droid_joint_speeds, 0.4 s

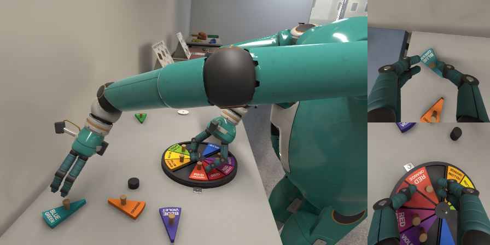R joints 79 25 -88 119 -145 79 -32, 359 75 56, 47 28 -84, 80 -54 27, 39, tips 0 -33 145, 12 24 146, -12 24 146. L joints 88 39 -93 59 -116 66 -33, 676 269 81, 42 36 -83, 18 -93 -31, 32, tips 0 25 146, 12 -24 147, -12 -24 147. Torso joints 487. Base. Camera 377 701 460, 6 -91 -41, -99 -9 5

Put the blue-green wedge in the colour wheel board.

[0.11, 0.43, 0.34, 0.29, 0.43, 0.12, 0.06, 0.74, 0.000, 0.027, -0.001, 0.000, 0.000, 0.000, 0.000, 0.000, 0.000, -0.01, -0.04, -0.02, -0.04, -0.03, 0.00, 0.04, 0.75, 0.000, 0.000, 0.000, 0.000, 0.000, 0.000, 0.000, 0.000, 0.000, 0.000, 0.000, 0.000, 0.000]
